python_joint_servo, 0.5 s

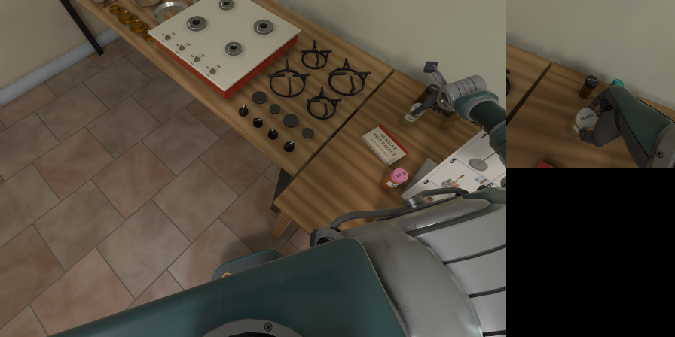R joints 4 70 -20 57 -131 35 -110, 428 -717 92, 20 7 -98, 33 -95 0, 28, tips 15 17 124, 15 76 125, 6 44 74, -10 41 66, -21 39 59. Torso joints 814. Base. Head -17 66. Camera 109 -25 732, 39 -12 -91, -30 -95 0
arm.servo_j([0.069, 1.225, -0.355, 1.001, -2.289, 0.614, -1.921])
arm.gripper.move(0.028)
arm.move_thumb(0.015, 0.017, 0.124)
arm.move_index(0.015, 0.076, 0.125)
arm.move_middle(0.006, 0.044, 0.074)
arm.move_ring(-0.010, 0.041, 0.066)
arm.move_little(-0.021, 0.039, 0.059)
torso.move(0.814)
base.move(0.000, 0.000, 0.000)
head.move(-0.302, 1.149)

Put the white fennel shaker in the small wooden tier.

arm.servo_j([0.076, 1.217, -0.358, 0.990, -2.294, 0.609, -1.924])
arm.gripper.move(0.008)
arm.move_thumb(0.015, 0.026, 0.123)
arm.move_index(0.016, 0.066, 0.124)
arm.move_middle(0.006, 0.044, 0.073)
arm.move_ring(-0.010, 0.041, 0.064)
arm.move_little(-0.021, 0.039, 0.058)
head.move(-0.299, 1.149)
